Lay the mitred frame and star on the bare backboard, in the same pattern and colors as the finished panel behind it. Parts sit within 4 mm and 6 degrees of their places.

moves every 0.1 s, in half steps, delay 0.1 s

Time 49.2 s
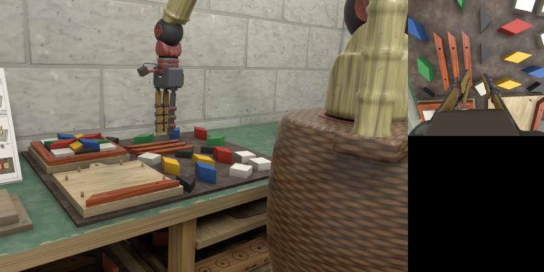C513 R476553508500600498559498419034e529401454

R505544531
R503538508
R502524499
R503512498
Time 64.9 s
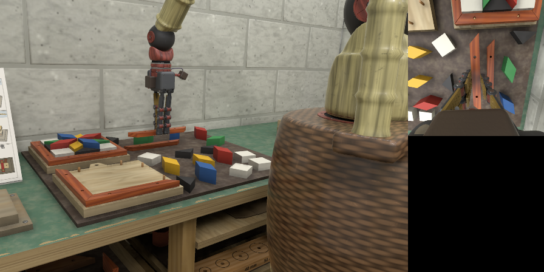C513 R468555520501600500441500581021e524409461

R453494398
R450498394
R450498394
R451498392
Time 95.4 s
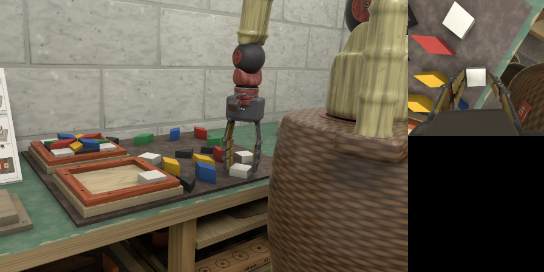C513 R529567472500600499591499457059e548396448

hold
hold
hold
hold
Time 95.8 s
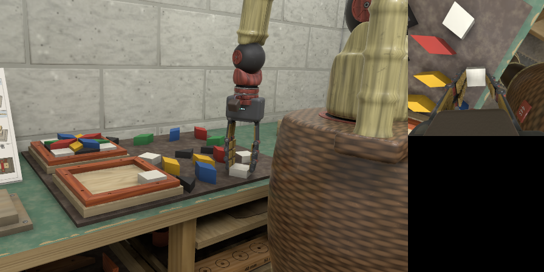C513 R529567472500600499590499457048e548396448

hold
R504488499
R504474499
R502454499
R499442496
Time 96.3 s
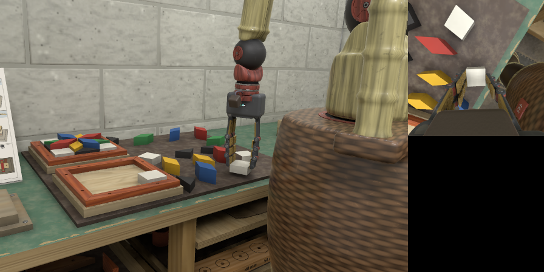C513 R530564472500600499590499457048e550394446

R488444489500502500500
R471456479498506501500
R446476462498510501500
R423490449498514501500
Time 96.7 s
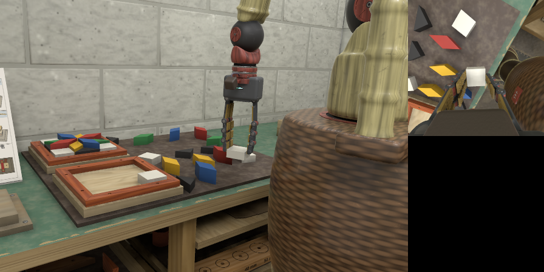C513 R525553469500600500589500455048e554386437

R409498437500516500500
R402500434498516501500
R402502430498518501500
R403500431497518502500
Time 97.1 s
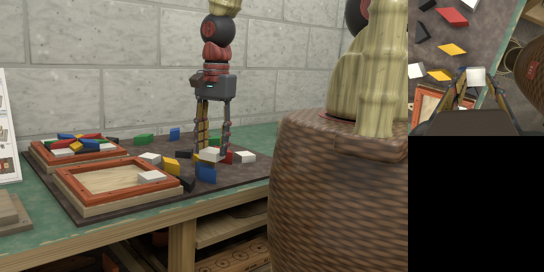C513 R506553457501600500584499445048e545386430

R403500431500518503500
R403500431500518503500
R403502431498518501500
R401500432497518502500
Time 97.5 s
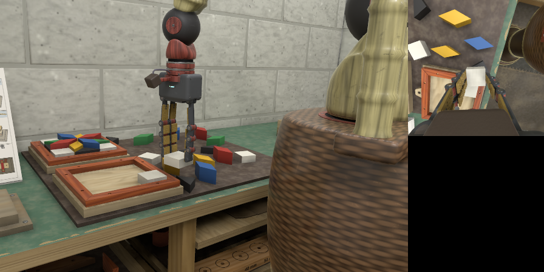C513 R486553443501600501576499435048e534388422

R401500432497518502500
R404500433500518503500
R405502434500518503500
R411502435500518503500
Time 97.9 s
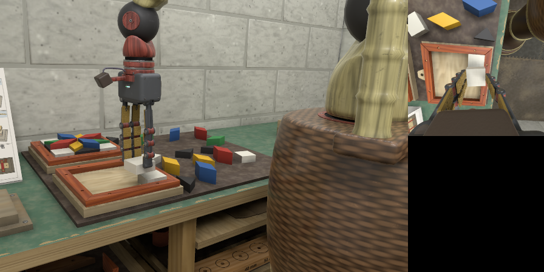C513 R465553430501600500567500426048e524392415

R426504447498514501500
R445506460498510501500
R471512479498506501500
R489516491
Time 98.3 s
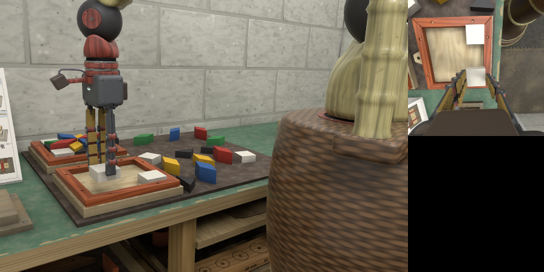C513 R451554420501600500560499420048e515396410

R500516497
R504512499
R503506500
hold
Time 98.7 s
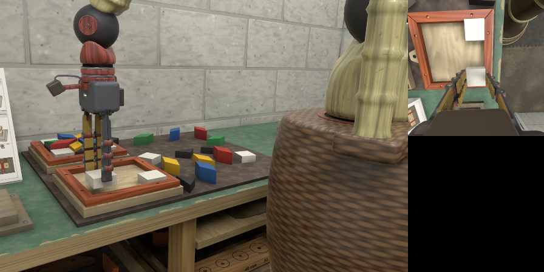C513 R450557420501600499560499420048e513399409

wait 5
R503500498
R502502499
R502506499
R502508499
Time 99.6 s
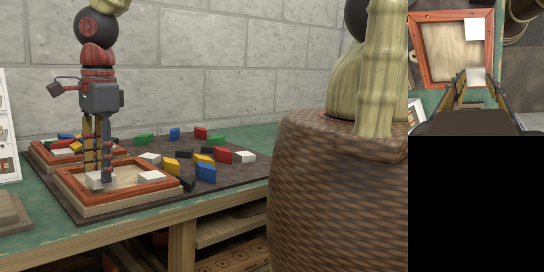C513 R450557420501600500560499420048e513399409

R503510498
R504512499
R503512498
R502510496
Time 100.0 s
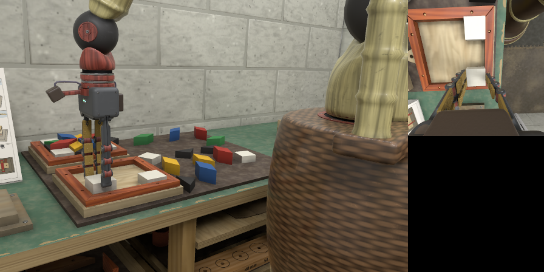C513 R450560420501600500560499420048e511400410

R502510496
R504510495
R504508495
R502504496
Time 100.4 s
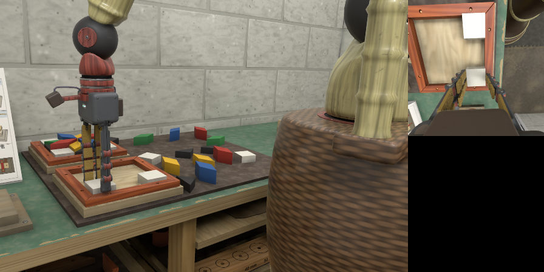C513 R450562419501600500560499420048e510402409

hold
hold
R503500498500500500510
R503500498498500501508
hold
